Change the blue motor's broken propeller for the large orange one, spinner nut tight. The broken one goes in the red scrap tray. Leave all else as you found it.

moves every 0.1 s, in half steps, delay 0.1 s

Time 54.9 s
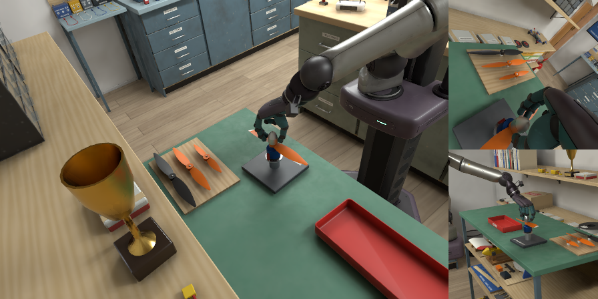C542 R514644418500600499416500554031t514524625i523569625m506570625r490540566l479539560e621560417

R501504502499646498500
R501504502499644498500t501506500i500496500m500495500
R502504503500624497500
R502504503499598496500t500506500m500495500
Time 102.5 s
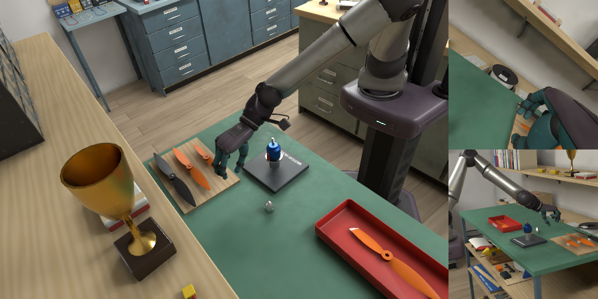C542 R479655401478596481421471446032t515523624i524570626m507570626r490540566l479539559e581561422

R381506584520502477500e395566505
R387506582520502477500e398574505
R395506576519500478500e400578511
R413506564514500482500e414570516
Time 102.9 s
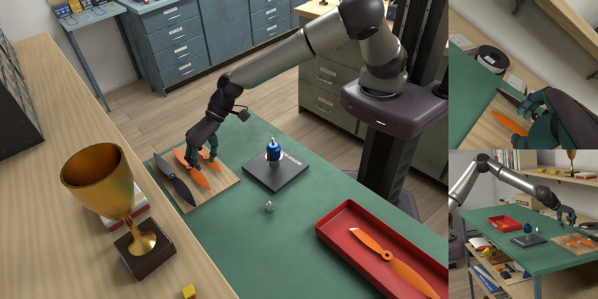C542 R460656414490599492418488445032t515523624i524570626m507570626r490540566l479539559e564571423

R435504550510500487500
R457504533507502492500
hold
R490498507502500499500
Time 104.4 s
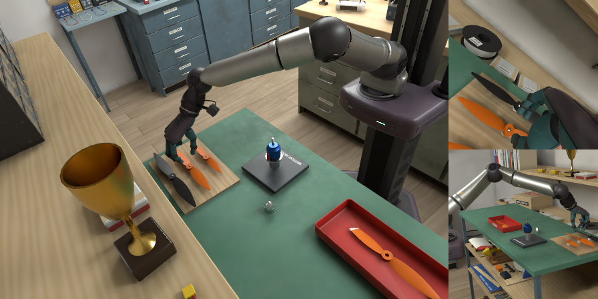C542 R446657424500600500417500444032t515523624i524570626m507570626r490540566l479539559e551581426

R501518504t500503499i500498499m500498499
R501536504500502500500t501509498i499495499m499495498r500500498l500500499
R501552504t500504499i500498499m500498499r500499500l501500500
R502556503t501507499i499496500m500496499r500500498l501500498
R502550503t499500501i500498501m500497501r500500501l500500501
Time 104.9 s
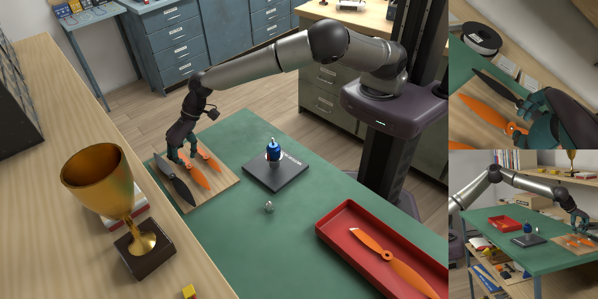C542 R446663424500600500417500445023t515529623i523567624m506567624r490540565l479539559e549584426

R502540503l500500501
Rt499500501i501497500m500497501
R501510502t500498501i500495500m500496501
Ri500495500m500495500
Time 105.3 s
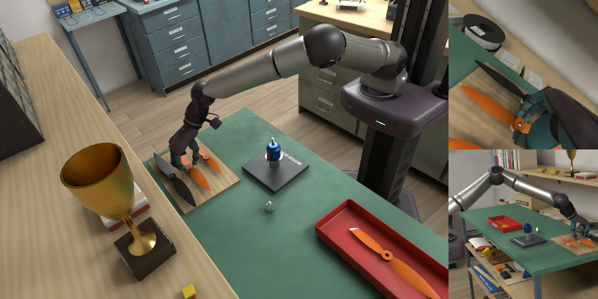C542 R446669424500600500417500445020t515529624i524564625m506563625r490540566l479539560e548585426

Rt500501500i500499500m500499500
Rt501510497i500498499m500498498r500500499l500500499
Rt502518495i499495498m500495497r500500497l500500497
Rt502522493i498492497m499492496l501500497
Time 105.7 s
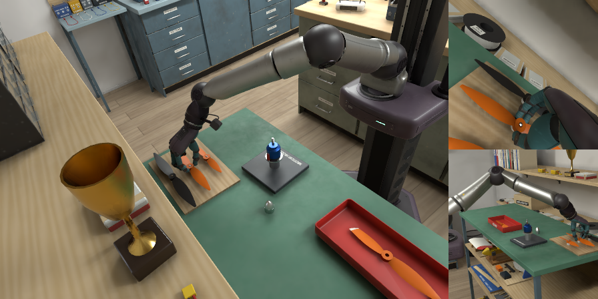C542 R446670424500600500417500445018t515528624i524562625m506561625r490540566l479539560e548585427

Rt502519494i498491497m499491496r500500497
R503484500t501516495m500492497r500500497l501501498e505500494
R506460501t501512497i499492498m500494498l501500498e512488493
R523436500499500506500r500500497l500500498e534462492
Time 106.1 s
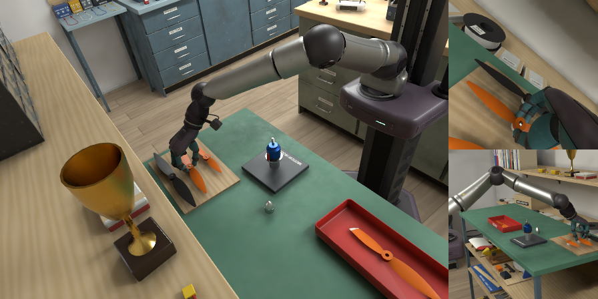C542 R447669425500600500417500445016t515531624i523562625m506561625r490540562l479539556e548585426

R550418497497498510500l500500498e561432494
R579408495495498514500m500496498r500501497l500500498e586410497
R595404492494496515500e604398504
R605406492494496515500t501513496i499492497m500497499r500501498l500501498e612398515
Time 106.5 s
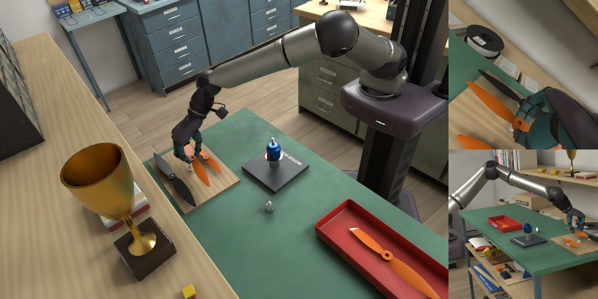C542 R454656424495600498417495444015t515531624i524562626m506559624r490540558l479540553e561572425

R608410493494496515500t501515496i499491497m500496499e617402524
R615420492496496511500t501517494i499490496m500495498r500501499e621410533
R621432490498494507500t502518494i498489496m500493497l500501499e622420540
R627446491500494500500r499501499e621430546
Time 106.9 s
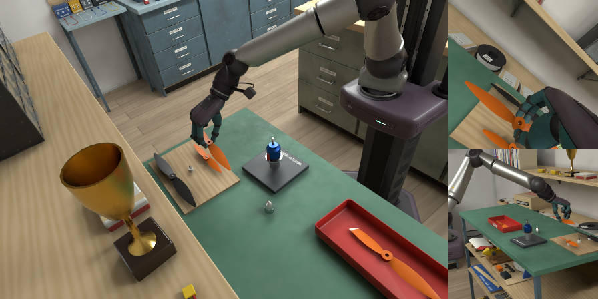C542 R469643422487599495419487443015t514532624i524562625m506560625r490541557l478541552e575559428

R631462490502494493500r499501499e615440551
R633476489506494488500e609450553
R634490488508494484500e601460553
R628500490508496481500e592468551
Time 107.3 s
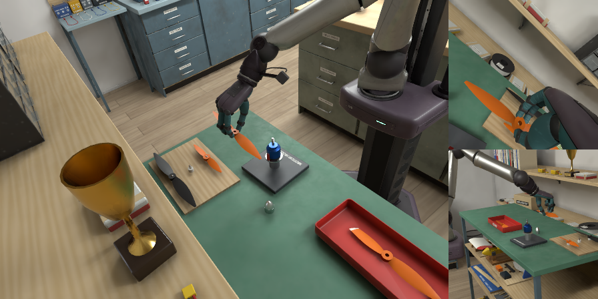C542 R493635420489599496421489440014t514532624i524562625m506560625r490542556l478542551e599547439

R618506490507496482500e578476546
R592514492506498485500e554486534
R560524496e528494516
R532526498
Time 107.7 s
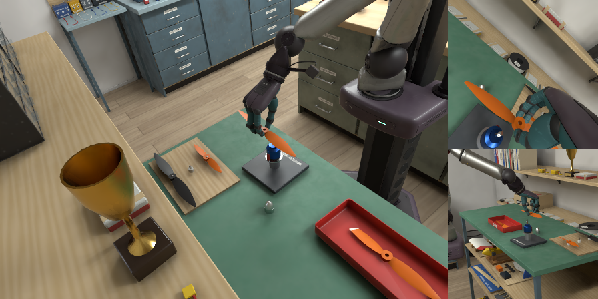C542 R510636418497600499421497438014t514532624i524562625m506560625r490542556l478542551e608544445

Rt503515495i499490497m500495498r500501499
R504508502500498497500t503512497i499492498m500496499
hold
hold
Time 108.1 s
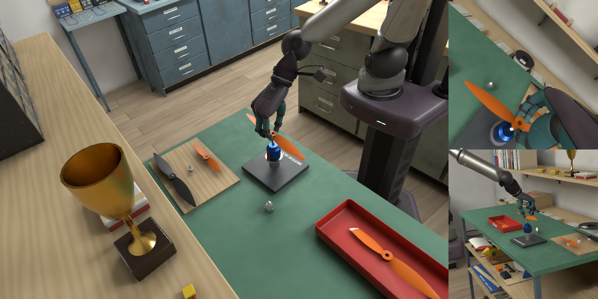C542 R514640418500600500422500438015t515532624i524563625m507560625r490543556l478542551e609544445

R500498503500500500500t502512496i498491497
hold
R499500506
R497502510
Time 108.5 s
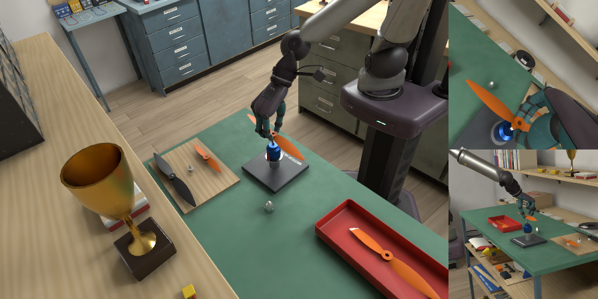C542 R514640418500600500422500438015t515531624i524562625m507560625r490543556l478542551e609544445

hold
hold
hold
hold
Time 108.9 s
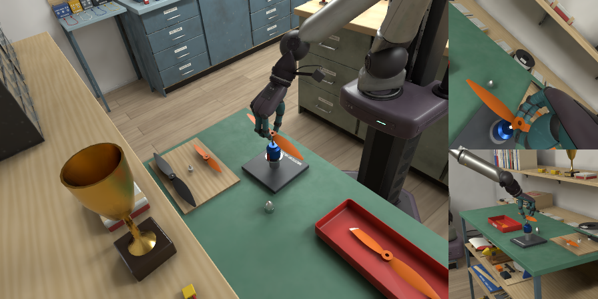C542 R514640419500600500422500438015t515531624i524562625m507560625r490543556l478542551e609544445

R501502502
R501504502
R500506503
R501508504
R501510504
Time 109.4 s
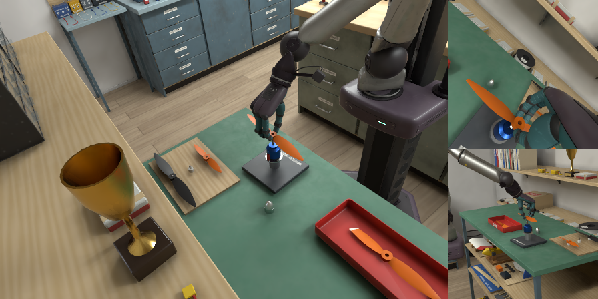C542 R514641418500600500422500438015t515531624i524562625m507560625r490543556l478542551e608544445

R501510504
R501510502
R501510502
R501512502
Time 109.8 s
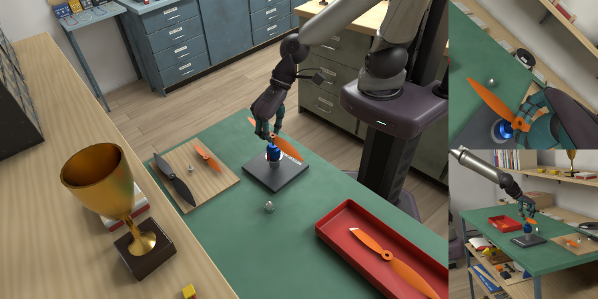C542 R514643419500600500422500438015t515531624i524562625m507560625r490543556l478542551e607544444

R500514503
R501514502
R501514502
R500514503
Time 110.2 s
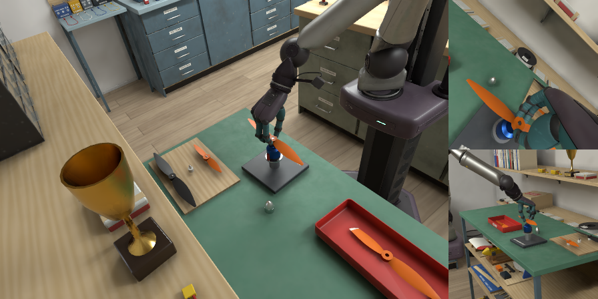C542 R514645418500600500422500438015t515531624i524562625m507560625r490543556l478542551e606544443

R500514503
R500514503
R502514503
R502512503
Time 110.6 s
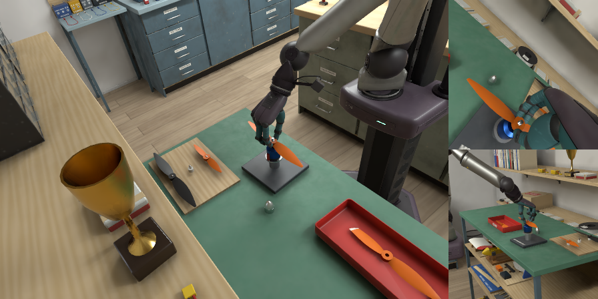C542 R514648418500600500422500438015t515531624i524562625m507560625r490543556l478542551e604545442

hold
hold
R501498502t501516495i499490496
hold
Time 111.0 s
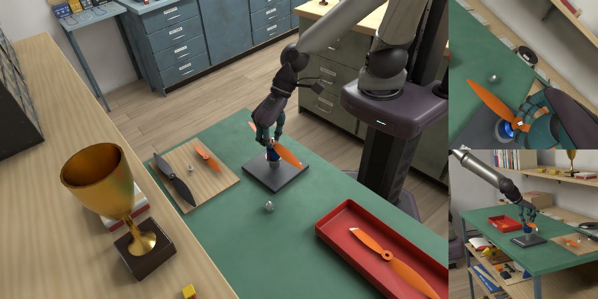C542 R514649419500600500422500438015t515531624i524562625m507559625r490543556l478542551e604545442

hold
Ri498491497
hold
hold
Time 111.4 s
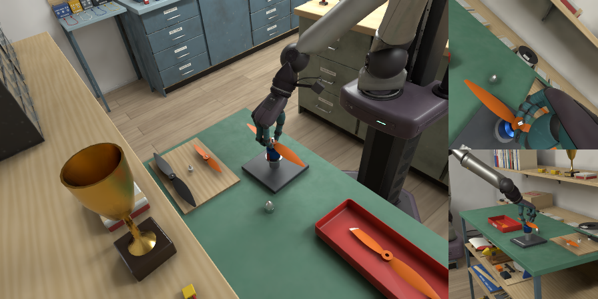C542 R514648418500600500422500438015t514531624i524562625m507560625r490543556l478542551e604545442

Rt501509498i499494499m500497499
Rt500502500i500499500m500499500
Rt500498500i500501500m500502500
Rt500497500i500504500m500504500
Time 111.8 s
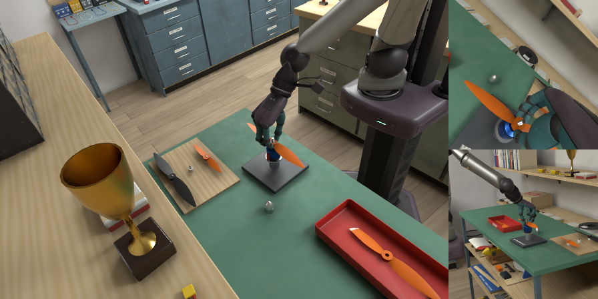C542 R514648418500600500422500438017t514530624i524563625m507560625r490543556l478542551e604545442

Rt500493500i500508500m500511500r500499501l500499501
Rt501491500i500510500m500512500r500499502
Rt501494500i500506500r500499505l501498505
Rm500503500r500499504l501499504
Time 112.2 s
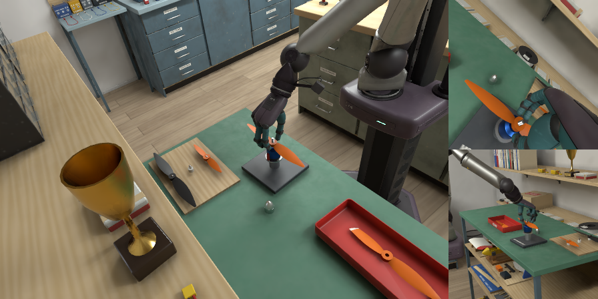C542 R514648418500600500422500438036t515522624i524572625m507572625r490542558l478540553e604545442

Rr500499506l501498504
Rr500499505l500500504
Rr500499505l500500504
R501498504r500500502l500500502
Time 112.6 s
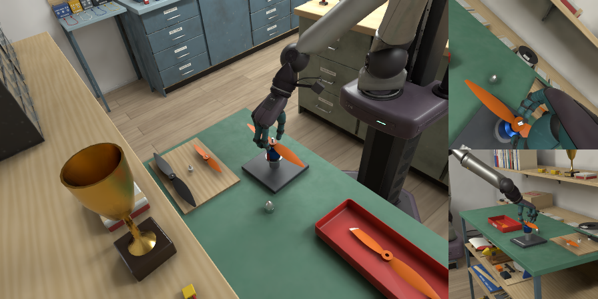C542 R514648418500600500422500438037t515521624i524573625m507573625r490540564l478539558e604545442

R500486503r500500501l501500501
R501458502
R498440484500492500500
R490446447500472500500
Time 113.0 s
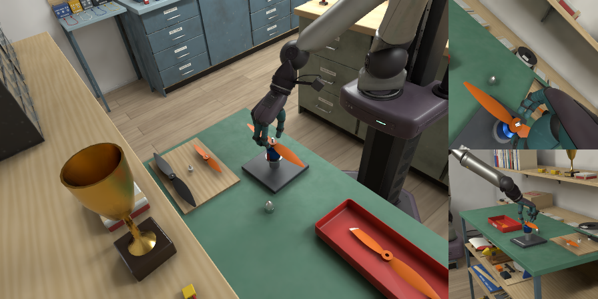C542 R514644418500600500422500437037t515521624i524573625m507573625r490540566l479539559e606544444

R481464409500452500500e472516461
R474486381500440500500e447530435
R474498368500432500500e434540424
R474508368498428501500e424548425
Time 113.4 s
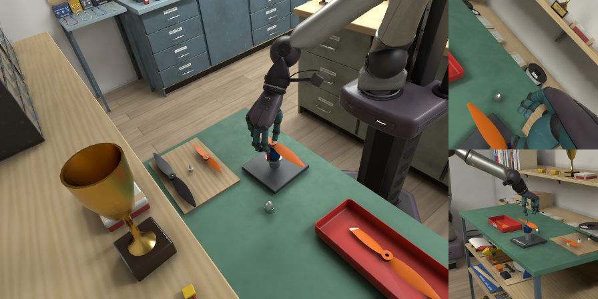C542 R510639401500600501444501417037t515521624i524573625m507573625r490540566l479539559e600548436

R476524377497426500500
R480550395497422500500
R485574421497424500500
R491592452497430500500
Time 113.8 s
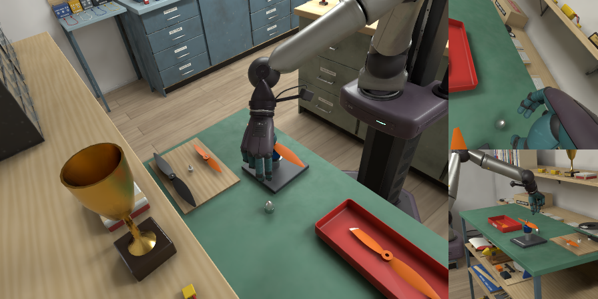C542 R506646382500600501483501401037t515521624i524573625m507573625r490540566l479539559e586557425

R496592478497440500500e418562465
R500578493497454500500e436552473
R500556500497468500500
R501532502
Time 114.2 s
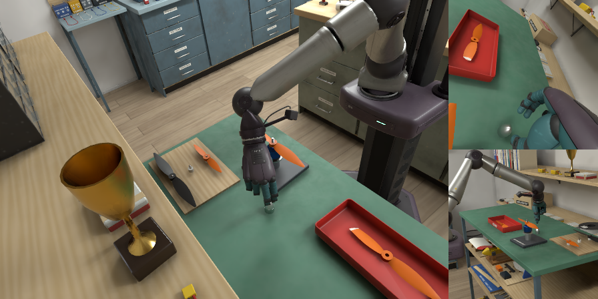C542 R506659379500600500513500401037t515521624i524573625m507573625r490540566l479539559e574566421

hold
hold
hold
hold
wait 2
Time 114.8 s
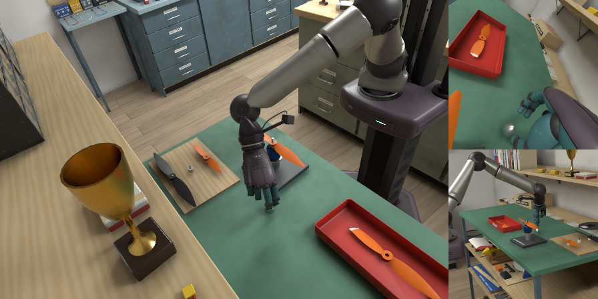C542 R506661379500600500516500401037t515521624i524573625m507573625r490540566l479539559e573567420

hold
R501498504
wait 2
R500500503
hold
Rt500502500i499498500m500498500
R500514503500504500500t500504500
R501532504500508500500t500502500i500498500
R501550504500510500500t500505499i500497499m500498499
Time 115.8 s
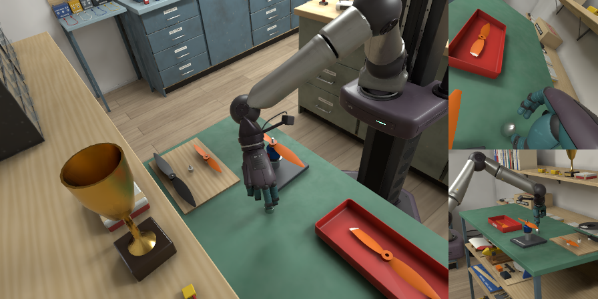C542 R505663379500600500515500401032t515524624i523571625m507571625r490540566l479539559e573567420

R500558503500512500500t500502500i500497500m500497500
R500554503500512500500t500503500i500496500m500496500
R501544504500510500500t500502501m500496501e493520485
R501528504t500503500i500496500m500496500
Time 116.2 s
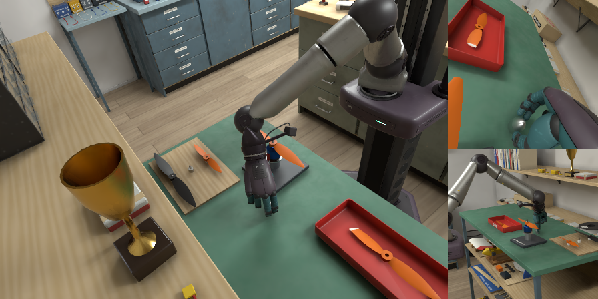C542 R505672379500600500508500400026t515527624i524567625m507567625r490540566l479539559e571570419

Rt500504500i500496500m500495500
Rt499500500i500496500m500499500
Rt500505499i500499500m500498499
Rt501512497i499497499m499495498r500500497l500500498
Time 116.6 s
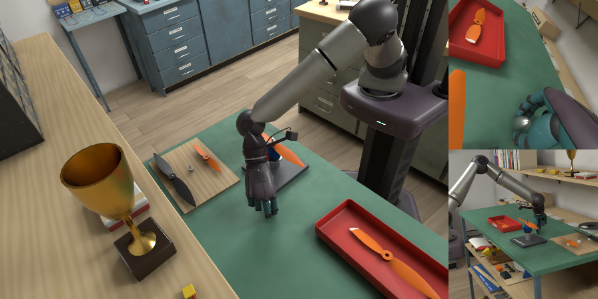C542 R505674380500600500506500400022t515527625i524564626m507565625r490540566l479539559e571571417

Rt502519495i499494498m499492497
Rt502517495r500500497l501500497
Rt501517495i499492498m500491497r500500497l501501497
R501488502
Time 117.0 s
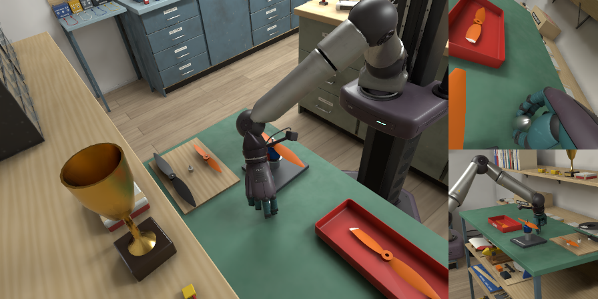C542 R505674380500600500506500400020t515530624i524564625m506565625r490540562l479539556e571571417

R501462502500498500500r500500497l500500498
R500428500500486500500r500500497l500500498
R501394502500466500500
R500374503500446500500r500501497l500501498e497480525
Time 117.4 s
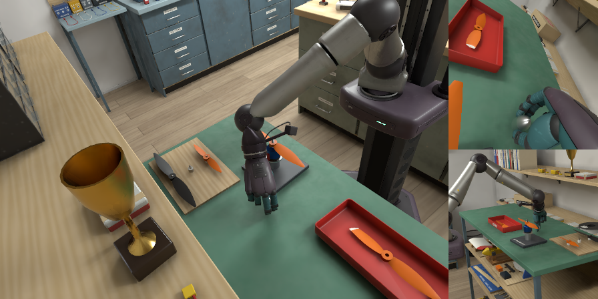C542 R505665379500600500513500401020t515530624i524564625m506565625r490540559l479540553e572568420

R500366507500432500500e485488524
R503370518500424500500e476496521
R508382537500420500500r500501499l500501499e473498524
R514402565502420499500
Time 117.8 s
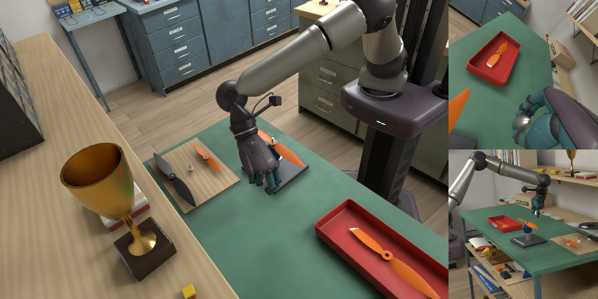C542 R506644381499600500551500414020t515530624i524564625m506565625r490541557l478541552e570566424

R520430595502426499500
R525456617500432497500r499501499
R528478632500438497500
R528492632500444497500
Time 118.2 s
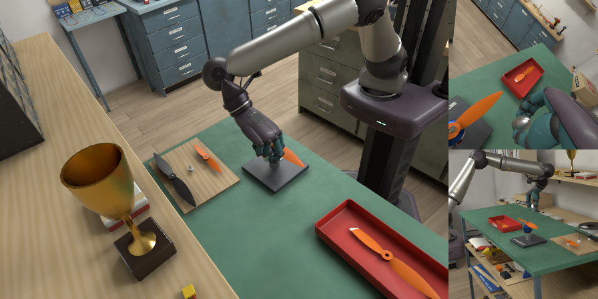C542 R509636395499600500578501437020t515530624i524564625m506565625r490542556l478542551e568564428

R529498624500450497500e502472542
R525504605500458497500e497474548
R519514574502470499500e493480543
R511520544502482499500
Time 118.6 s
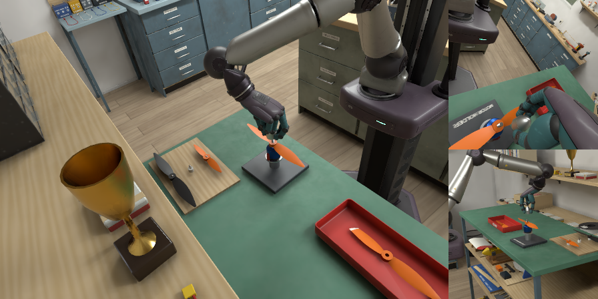C542 R513636415500600500592500462020t515530624i524564625m506565625r490542556l478542551e568558437

R506518521
hold
hold
R502500503
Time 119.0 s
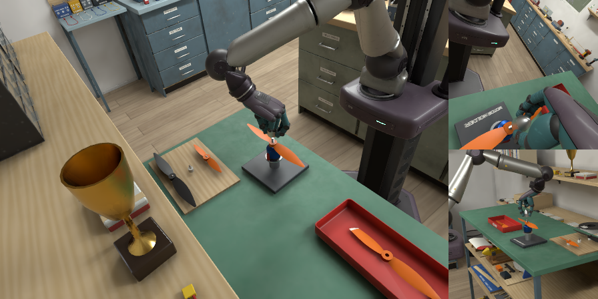C542 R514638418500600501594500465020t515530624i524564625m506565625r490542556l478542551e568558438

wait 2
R501502502
R500508503
R500512503
R500514503
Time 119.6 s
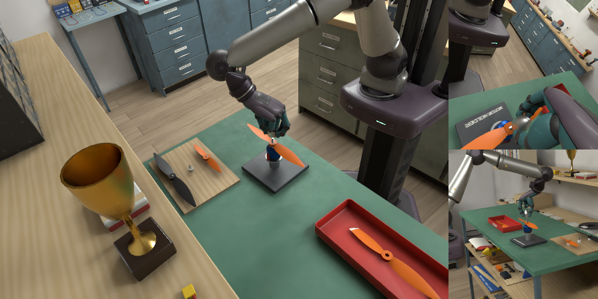C542 R514639418500600501594500465020t515530624i524564625m506565625r490542556l478542551e567558438

R501514502
R502512503
R502510503
R502510503
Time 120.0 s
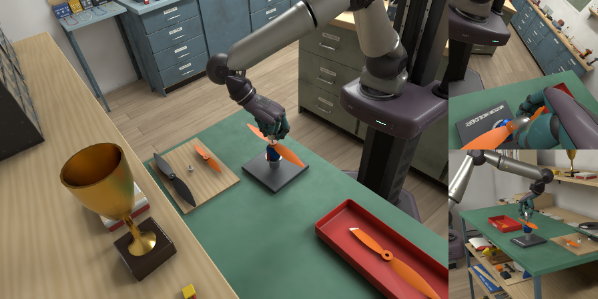C542 R514641418500600501594500465020t515530624i524564625m506565625r490542556l478542551e567559438

R501512502
R501512502
R501510502t501516495i498491497r500501500
R501508502
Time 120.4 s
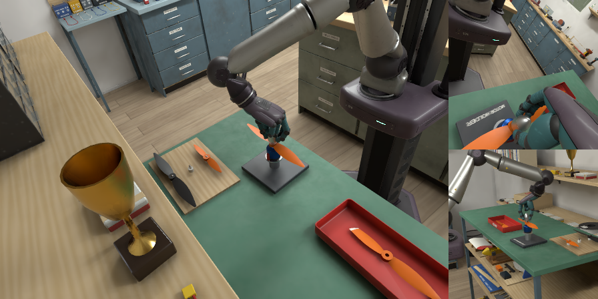C542 R514643418500600501594500465020t515530624i524564625m506565625r490542556l478542551e566559438

R501506502
R501506502
hold
R501498502
hold
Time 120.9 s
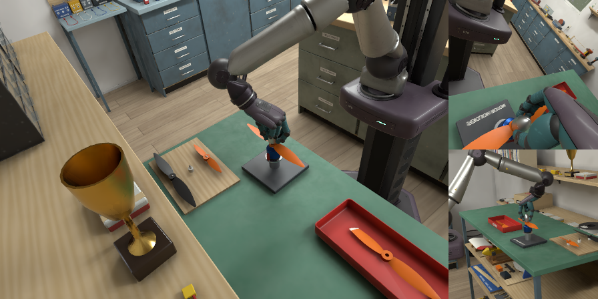C542 R514644418500600501594500465020t515530624i523564625m506564625r490543556l478542551e566559437

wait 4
R500500503498516501500
R500500503498532501500
R500500503498550501500
R501500502500564500500
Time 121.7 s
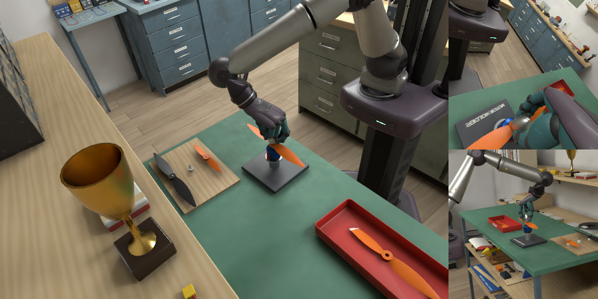C542 R514644418500600500591500459020t515530624i523564625m506564625r490543556l478542551e567559438

R500500500500590500500e536470520
R500500500500614500500
R500500500500630500500
R501500502498638501500e588450533
